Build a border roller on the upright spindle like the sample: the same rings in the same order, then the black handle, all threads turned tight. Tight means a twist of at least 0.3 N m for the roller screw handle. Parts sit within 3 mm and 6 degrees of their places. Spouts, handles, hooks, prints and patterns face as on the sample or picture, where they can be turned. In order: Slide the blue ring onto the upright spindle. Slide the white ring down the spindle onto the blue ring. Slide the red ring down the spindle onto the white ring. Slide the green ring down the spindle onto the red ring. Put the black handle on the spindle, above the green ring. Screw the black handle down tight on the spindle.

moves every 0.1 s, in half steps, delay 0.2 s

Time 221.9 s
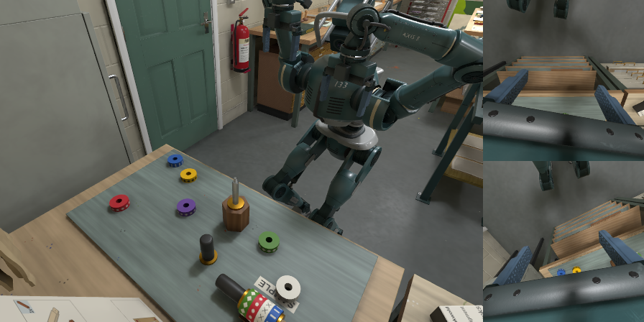C539 R532566475500600499563499423110e533537546 L571586423501600500563500423110e643552416

hold
B504501501
B513502504
B525504509
B537507513
B548509516
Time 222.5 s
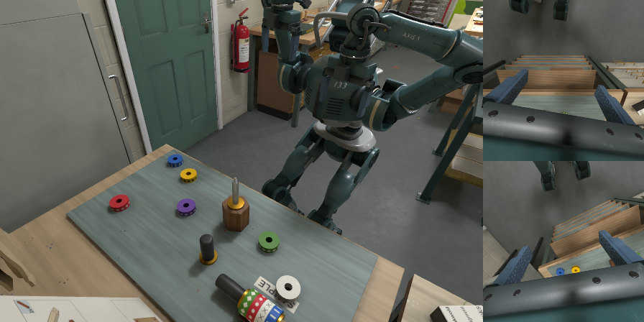C539 R530565472500600499564499423110e531537544 L570586420501600500564500423110e642552415

B556510519
B560511521
B562512522
B562512522
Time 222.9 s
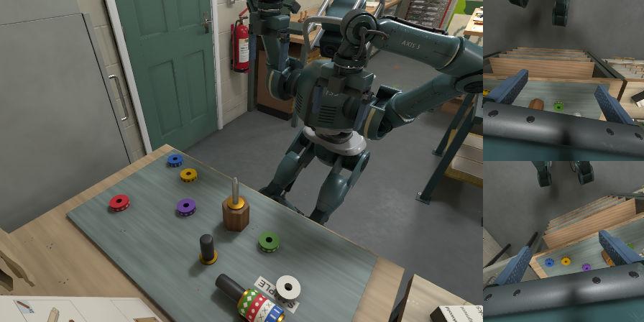C539 R518566451500600499568499426110e518537525 L561586402501600500568500426110e634552402

B560511521
B553509518
B545508515
B535506512
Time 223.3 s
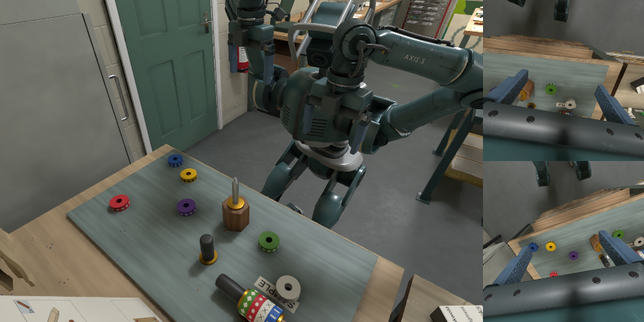C539 R506566425501600499572499431110e500537498 L552586378501600500572500431110e625552383

B523504508
B510502504
hold
hold
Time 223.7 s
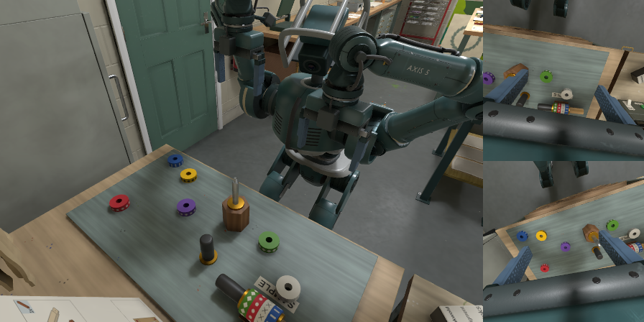C539 R500566411501600499575499433110e491537482 L547587366501600501574500433110e619552371

hold
hold
hold
hold
R489512504500498500460e481506506 L496512489500502500460e494512485
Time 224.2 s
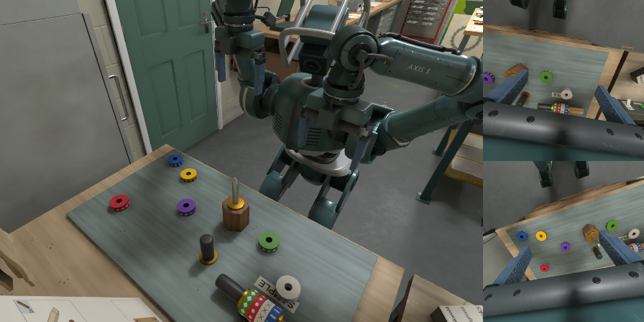C539 R501566412501600499575499433110e491537482 L548586366501600500574500433110e619552371

R476528511498494501500e459512517 L488526475e490524471
R455548519497490502500 L478548453500504500500
R441566525496488505500 L470564436500508500500
R431576528496486505500e425538546 L467574427500508500500
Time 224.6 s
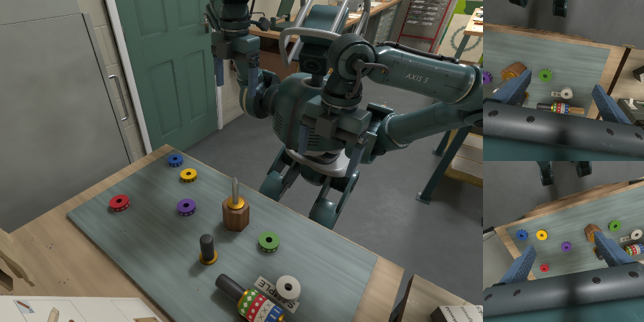C539 R497570413500600498577499436091e486538483 L546590362501600500574500432096e618554368

R427580530495486503500e422546545 L466576425498508501500
R427580530495486503500e433544548 L466578425498508501500
R430578531496486505500e442544547 L467578427498510501500
R432580530496484505500e434560542 L467580427500510500500
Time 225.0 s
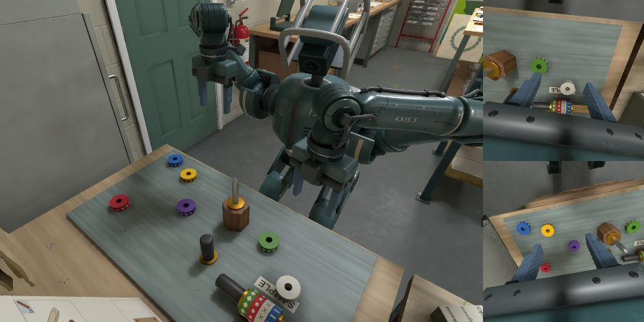C539 R482586419498600494583499444070e471545493 L539606347501600500569500428070e613561361

R430582531495484503500 L466582429500508500500
R430580531495486503500 L468580433499506503500
R432580530495486503500 L472578440499506503500
R434582529495486503500 L482564457498506501500e476542479
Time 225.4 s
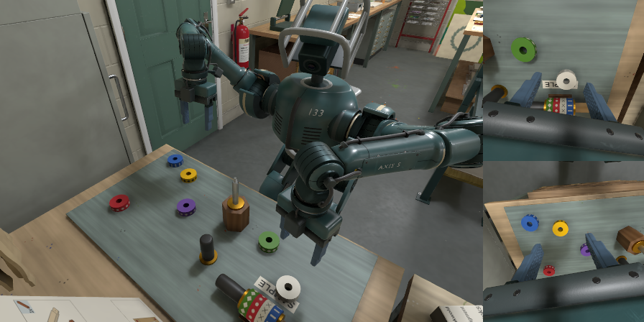C539 R467604426496599490588499453070e458557503 L532623332501600501564500423070e604568355

R435584528495486503500 L489544476
R439582526497488502500 L495520491
R444578523497490502500e478564534
R461560516497492502500
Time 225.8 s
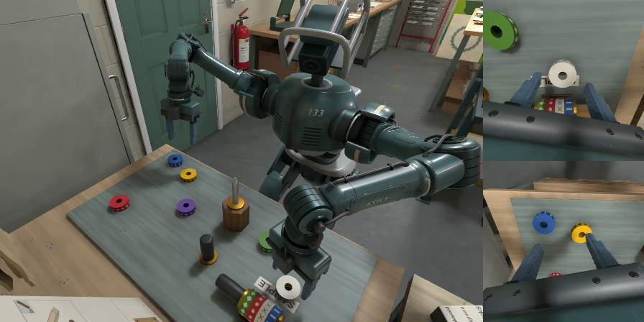C539 R453622432495599486593499463070e450571513 L529636324500600500562500421070e599577350

R478542510
R491520505499498503500
hold
R500500500500500500500
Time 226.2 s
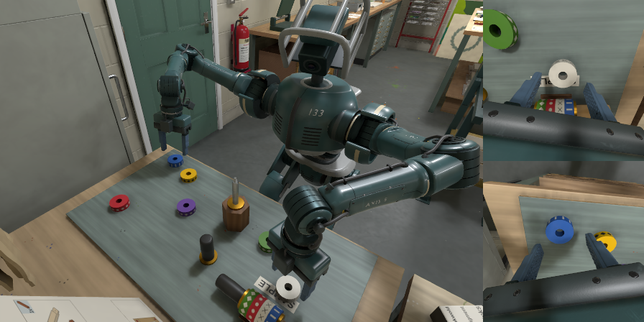C539 R445634435495599484594500467070e447581519 L529636324500600500562500421070e599577350

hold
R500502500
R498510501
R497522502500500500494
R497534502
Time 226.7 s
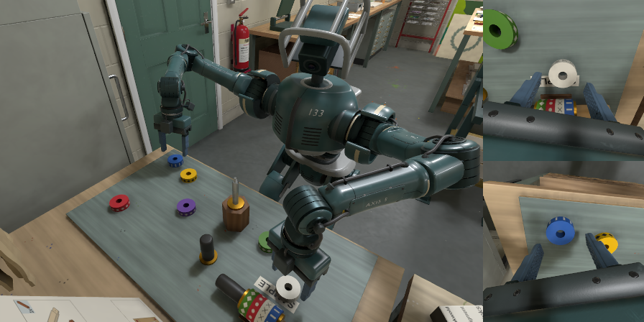C539 R445634435494598483595500467070e446582519 L529636324500600500562500421070e599577350

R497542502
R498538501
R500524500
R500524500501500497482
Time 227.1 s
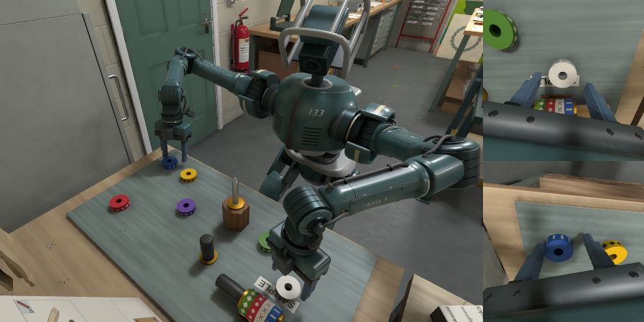C539 R444641435494598483595500467064e446585519 L529636324500600500562500421070e599577350

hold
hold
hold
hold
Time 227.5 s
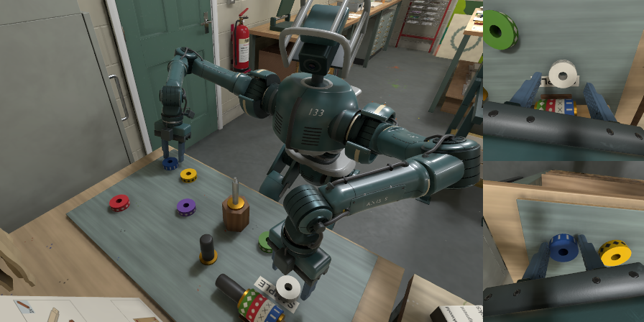C539 R443641435491598483594503467047e445585520 L529636324500600500562500421070e599577350

hold
R509510499
R509496499502498492523
R500474493
R490454487
R485462481
